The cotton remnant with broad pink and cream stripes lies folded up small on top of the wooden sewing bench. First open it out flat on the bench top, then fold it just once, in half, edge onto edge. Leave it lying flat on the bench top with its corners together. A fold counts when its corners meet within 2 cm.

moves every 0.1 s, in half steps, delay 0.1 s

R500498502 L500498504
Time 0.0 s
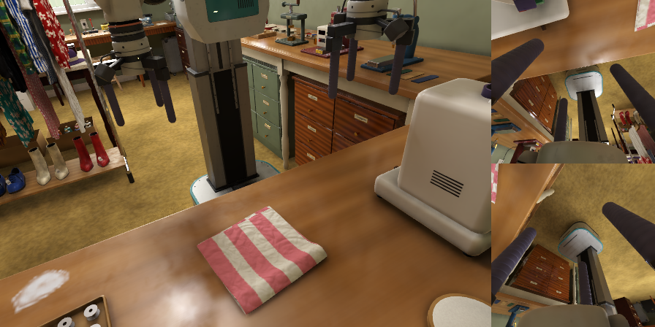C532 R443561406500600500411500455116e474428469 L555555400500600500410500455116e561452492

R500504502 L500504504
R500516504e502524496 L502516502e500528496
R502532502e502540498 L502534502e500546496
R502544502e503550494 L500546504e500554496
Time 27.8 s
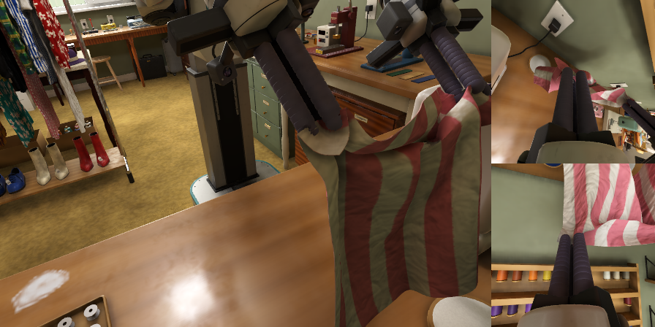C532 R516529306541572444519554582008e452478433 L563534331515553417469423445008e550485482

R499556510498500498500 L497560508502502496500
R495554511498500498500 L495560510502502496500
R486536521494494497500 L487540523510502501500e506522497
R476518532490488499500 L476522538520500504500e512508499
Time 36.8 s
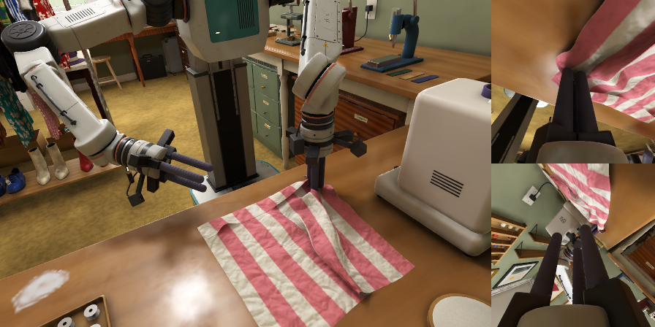C532 R477585375592526471473596500035e358527460 L533608390500600500468500405008e548503479

R543508511498486502500
R545508511496484504500e532514469
R549508513496484504500e536508464
R549506513496482504500
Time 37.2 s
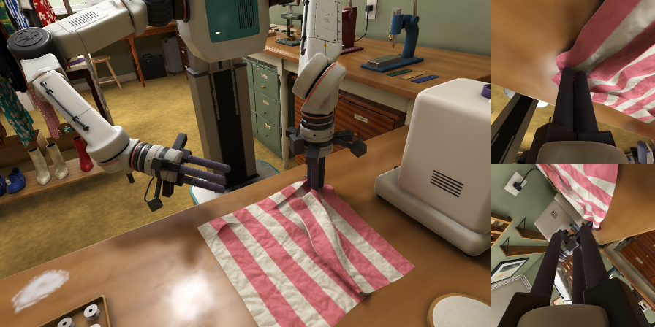C532 R485587376594527481472596495035e363529456 L532608390500600500468500405008e548503479

R549508513495482506500
R549510515495480508500
R549508515495480508500e544500463
R547508515495480510500e547494461
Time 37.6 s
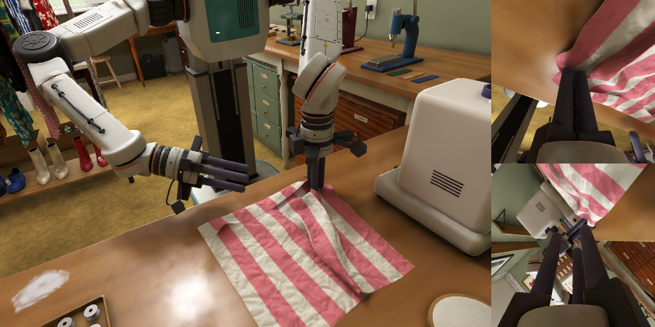C532 R496590379595530494469594487035e370531449 L532608390500600500468500405008e548503479

R545506513493480511500e548490461
R543508513493480513500
R539506510492480515500
R535506508490478517500
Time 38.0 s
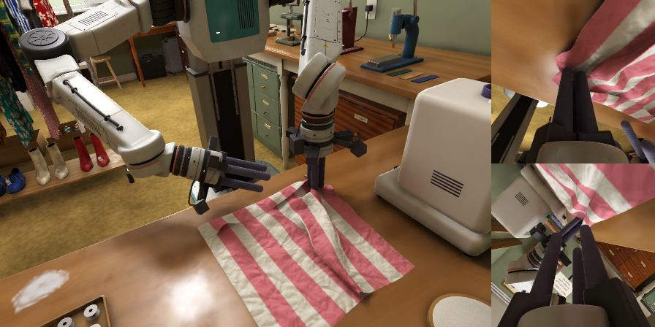C532 R506592382592538506464591478035e380529441 L533608390500600500468500405008e548503479

R530504505490480517500e552480467
R526504501490482519500e552472469
R523502496488482521500e554468470
R517500496487482523500e553468472
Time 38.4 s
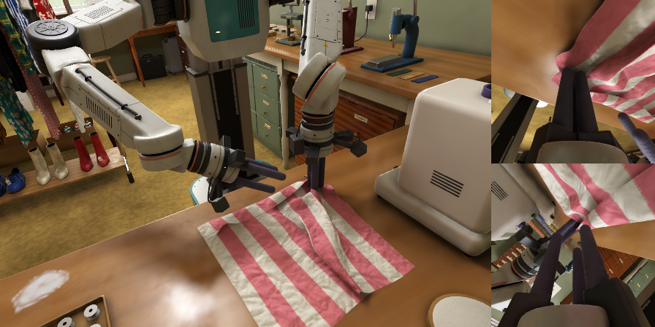C532 R512594382584551516457583465035e390524434 L533608390500600500468500405008e548503479

R511500491487482523500e553466476
R505500489485482525500e553466478
R501502488485484527500e555460480
R495504487485484527500e554460482
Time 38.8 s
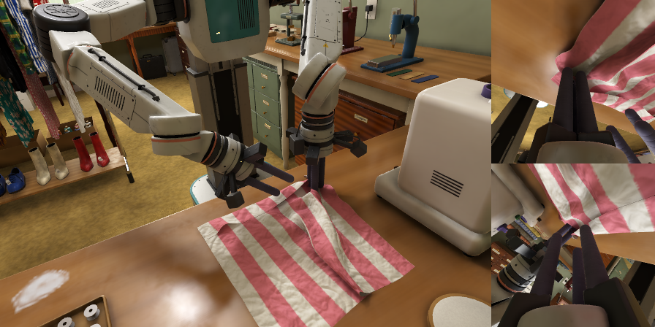C532 R514594379571567521449570450035e400516429 L533608390500600500468500405008e548503479

R489508489485482529500e556462486
R483512490485482529500e554466488
R477506487485484529500e551464489
R473506485487484529500e553464494
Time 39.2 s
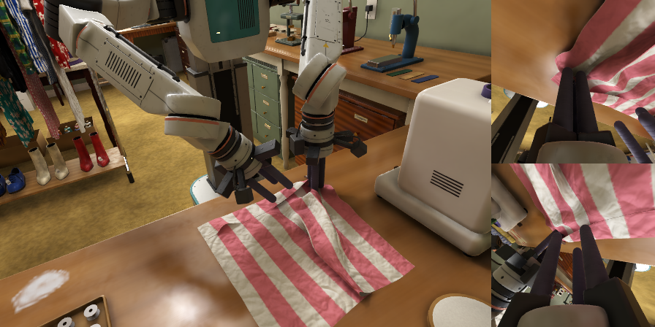C532 R510597376551584521443551435035e412505426 L533608390500600500468500405008e548503479

R470500481487486527500e551464495
R468496478487488527500e546466499
R466490476487490525500e544470499
R467484474487490523500e542470501
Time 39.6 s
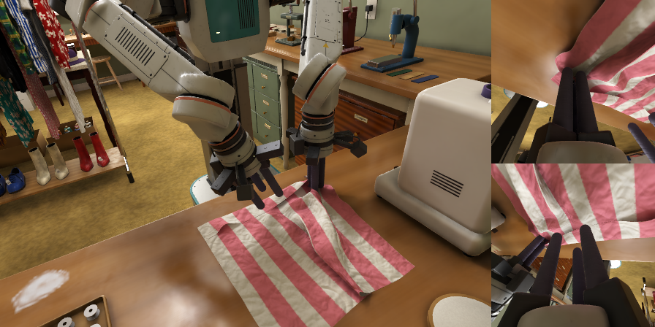C532 R504597371534593517442535426035e419498426 L533608390500600500468500405008e548503479

R467480472487490523500
R467478472487492523500
R469478474488494521500e534478504
R473474475490494517500e534478506
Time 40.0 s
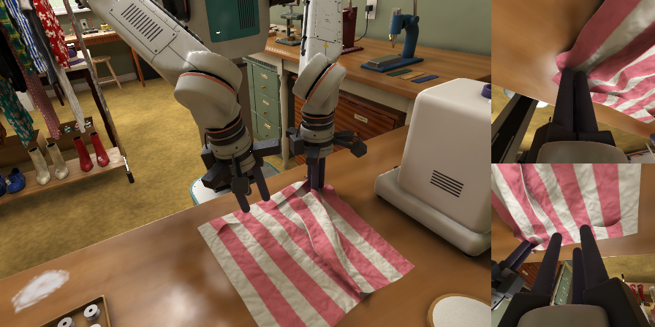C532 R497593364517598510443518420035e426491426 L533608390500600500468500405008e548503479

R472474479490496515500
R476476481490496515500
R480478484493496513500
R483482486495498511500
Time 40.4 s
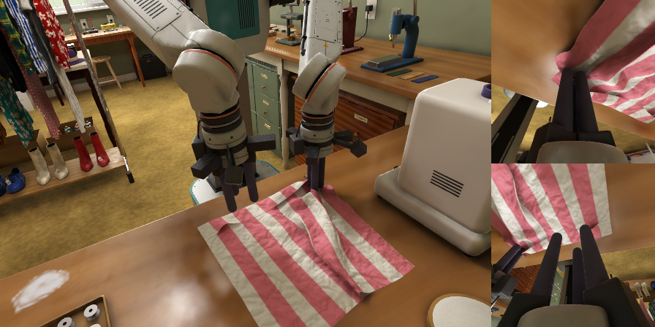C532 R491588359506600503444506417035e430485428 L533608390500600500468500405008e548503479

R487482489495500508500
R491486493495500506500
R494490497498498504500
hold
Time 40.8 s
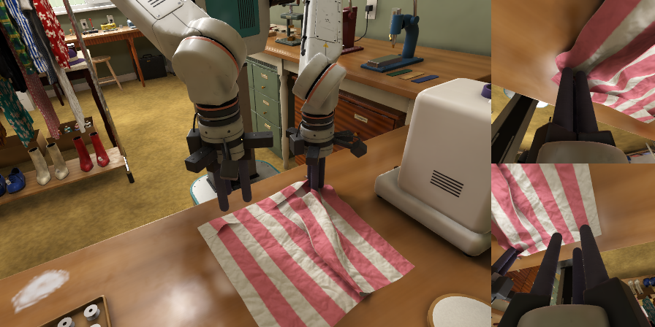C532 R488585356500600500445500417035e432483428 L533608390500600500468500405008e548503479

R500498502
hold
hold
R502502502500500500515
R515524490
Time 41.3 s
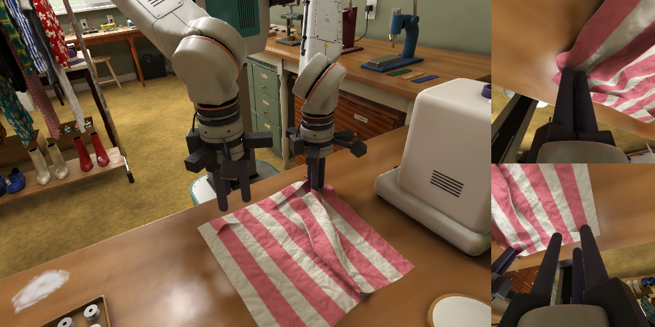C532 R488585356500600500445500416035e432483428 L533608390500600500468500405008e548503479

R529550477498500500530
R533564471498502502500
R531562471498502502513
R522550480498500500500 L500496504
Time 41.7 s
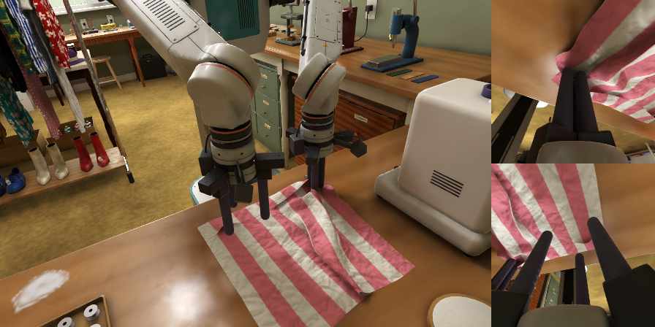C532 R493595351500600500445500417065e441493427 L533608390500600500468500405008e548503479

R513538489 L500494504
R506532497 L500492504
R500530502 L500492504
R498522504
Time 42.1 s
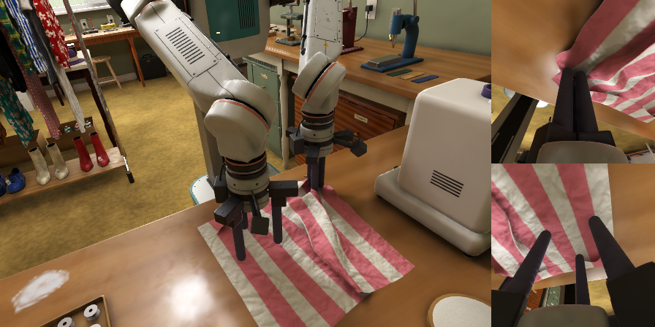C532 R496605348500600500445500417070e448504426 L532608390500600500468500405008e548502479

R497512506 L499496508
R490504517 L492496519
R478502532500502500500 L485496529
R469502543500504500500 L476496536
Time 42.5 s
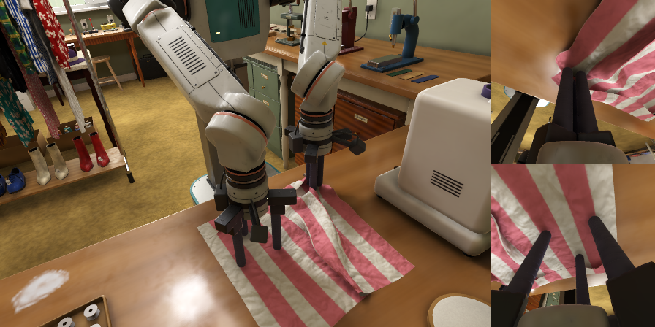C532 R495609349500600500445500417070e447504426 L532607391500600500468500405008e548500479

R465502548 L471496541
R462502550500502500500 L471498543e506476505
R462502550500504500500 L473498545e513480505
R464502550502504502500 L473498545e513482505
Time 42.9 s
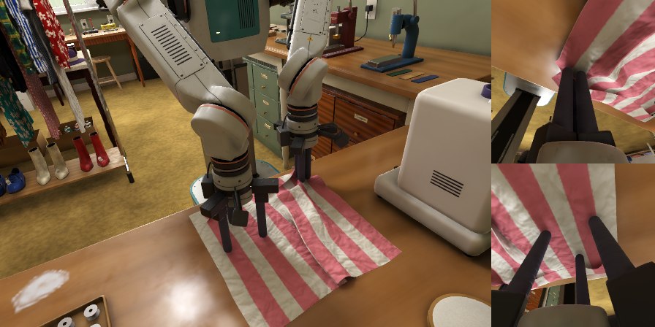C532 R489609358500600499443500418070e437493426 L526607400501600500468500405008e549491481

R464502550502504502500 L471496543e506482505
R462502550 L471498543
R462502550500502500500 L469498543
R465502546500504500500e469484505 L471498541
